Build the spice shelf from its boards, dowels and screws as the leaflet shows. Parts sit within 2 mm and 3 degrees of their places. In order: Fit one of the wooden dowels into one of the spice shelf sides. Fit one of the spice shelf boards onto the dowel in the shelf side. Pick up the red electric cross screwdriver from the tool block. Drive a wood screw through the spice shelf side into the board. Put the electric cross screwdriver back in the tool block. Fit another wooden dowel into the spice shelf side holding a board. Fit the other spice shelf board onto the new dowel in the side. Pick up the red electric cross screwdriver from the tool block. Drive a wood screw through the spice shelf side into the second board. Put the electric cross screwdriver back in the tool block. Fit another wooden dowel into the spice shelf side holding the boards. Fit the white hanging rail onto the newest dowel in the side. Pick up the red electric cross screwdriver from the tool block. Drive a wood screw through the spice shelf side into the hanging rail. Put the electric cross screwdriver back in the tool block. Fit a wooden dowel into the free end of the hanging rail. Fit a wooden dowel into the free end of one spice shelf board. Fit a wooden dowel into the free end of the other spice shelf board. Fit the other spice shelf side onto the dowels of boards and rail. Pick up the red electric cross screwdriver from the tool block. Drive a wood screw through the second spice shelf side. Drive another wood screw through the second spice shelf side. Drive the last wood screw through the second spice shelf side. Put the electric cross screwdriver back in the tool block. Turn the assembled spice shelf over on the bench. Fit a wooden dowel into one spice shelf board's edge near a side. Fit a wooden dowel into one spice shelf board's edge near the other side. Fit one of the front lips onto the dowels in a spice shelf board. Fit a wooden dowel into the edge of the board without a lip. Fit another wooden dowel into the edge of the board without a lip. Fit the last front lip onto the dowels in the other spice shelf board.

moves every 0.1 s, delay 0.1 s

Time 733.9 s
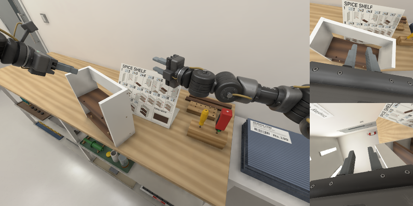C541 R497560380430501571501600500032e609564322 L421560364547564561579500439022e350534277 E499542

B501500463
L501499500 B501500457
R502496494 B500500452
L502496495 B499500447
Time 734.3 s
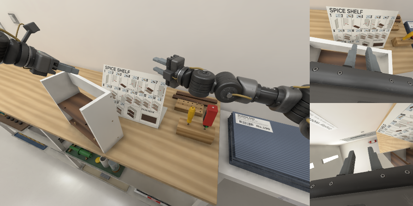C542 R497562380430502571501600499032e608564318 L421562364547565560579500439022e350533273 E499542

B499500441
B500500437
B501500433
L501500500500501500500 B500500429
